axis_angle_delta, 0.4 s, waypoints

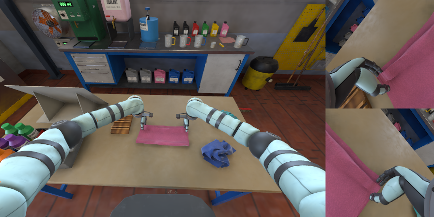R 512 -139 880, -40 2 -92, 91 -5 -40, 33, tips 12 17 105, 18 63 105, 3 63 105. L 527 119 880, -40 2 -91, -91 6 40, 33, tips 13 -17 104, 18 -63 105, 4 -62 105. Base. Head 0 45. Camera 88 0 1499, 69 0 -73, 0 -100 0

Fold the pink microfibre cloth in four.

right position: 0.0 0.0 0.1; gripper: 3.7; thumb: 0.1 -0.2 0.0; index: 0.0 0.2 0.0; middle: 0.0 0.1 0.0
left position: 0.0 0.0 0.2; gripper: 3.6; thumb: -0.1 0.2 0.0; index: 0.0 -0.1 0.0; middle: 0.0 -0.1 0.0
base: 0.0 0.0 0.0
